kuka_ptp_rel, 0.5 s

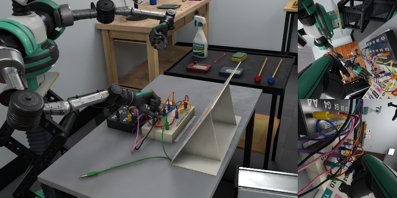R joints 51 58 -73 111 15 -30 -9, 546 -159 912, 75 -22 -62, 28 96 -1, 9, tips 15 30 124, 15 65 125, 7 44 72, -10 41 64, -22 40 58. L joints 95 30 -120 30 0 110 -5, 563 202 1075, 26 -86 -43, 95 30 -1, 8, tips 15 -30 124, 15 -63 125, 6 -43 74, -10 -40 66, -22 -39 59. Torso joints 314. Base. Camera 580 -1249 1550, -6 89 -46, 100 3 -7

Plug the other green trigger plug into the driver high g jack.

R: PTP_REL {A1 23.35, A2 9.11, A3 -12.12, A4 1.12, A5 59.07, A6 -2.55, A7 -38.62}
R: GRIP(8.7)
R: SET_index({index_x 0.7, index_y -1.3, index_z -0.1})
R: SET_middle({middle_x 0.1, middle_y 0.1, middle_z 1.7})
R: SET_ring({ring_x 0.0, ring_y 0.1, ring_z 1.6})
R: SET_little({little_x -0.2, little_y -1.2, little_z 1.5})
L: PTP_REL {A1 -0.16, A2 -0.10, A3 0.00, A4 -0.20, A5 0.01, A6 0.05, A7 -0.08}
L: GRIP(8.5)
